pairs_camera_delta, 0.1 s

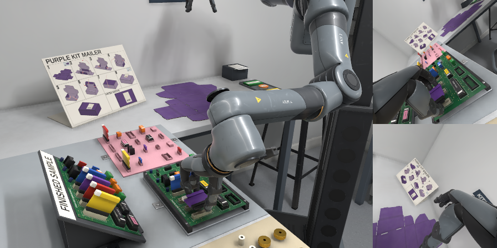R 64 -498 1377, 0 91 41, -96 -11 25, 96, tips 17 -13 122, 29 106 123, 6 107 125, -18 107 121. L 31 159 697, -8 89 44, 52 42 -75, 43, tips 16 -17 123, 26 -77 125, 6 -77 124, -13 -42 57. Base. Camera 1342, 0 -91 -41

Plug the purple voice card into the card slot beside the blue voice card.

R: position x=-1 y=+0 z=+1 | L: position x=+2 y=+8 z=+4 rotation rx=+0.0 ry=+0.5 rz=+0.2 grip=-15 thumb thumb_x=+1 thumb_y=-14 thumb_z=-2 index index_x=-1 index_y=+7 index_z=-1 middle middle_x=+0 middle_y=+5 middle_z=-1 ring ring_x=+0 ring_y=+1 ring_z=+0 | base forward=+0 left=+0 turn_left=+0.0
